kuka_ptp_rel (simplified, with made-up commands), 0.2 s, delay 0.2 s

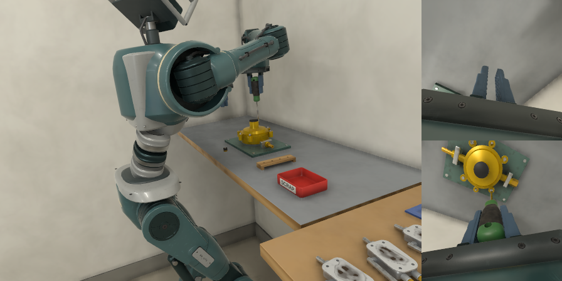R joints 103 -11 -89 59 -79 95 39, 466 121 214, 1 0 -100, -51 86 0, 31. L joints 92 68 -90 94 91 -92 131, 463 401 130, 0 0 -100, 96 27 0, 15. Torso joints 399. Base. Camera -234 -866 380, 41 87 -29, 88 -45 -11

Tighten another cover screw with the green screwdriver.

R: PTP_REL {A1 -0.66, A2 -0.34, A3 0.92, A4 -0.90, A5 -0.68, A6 0.99, A7 -24.99}
R: GRIP(0.0)
